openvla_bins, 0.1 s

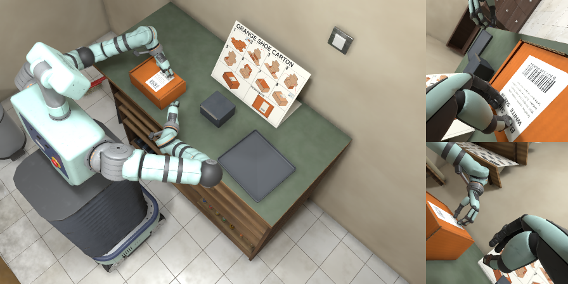R -161 -141 1625, 9 -29 95, 14 -94 -30, 14, tips 12 26 104, 17 53 105, 3 53 105. L -217 -315 1753, 5 39 92, -70 -65 31, 22, tips 12 -22 104, 17 -56 105, 3 -56 105. Base. Camera 1503, 4 -47 -88

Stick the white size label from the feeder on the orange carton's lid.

128 128 128 128 128 128 43 128 128 128 128 128 128 128 128 128 123 131 122 128 128 128 69 128 128 128 128 128 128 128 128 128 128 128 128
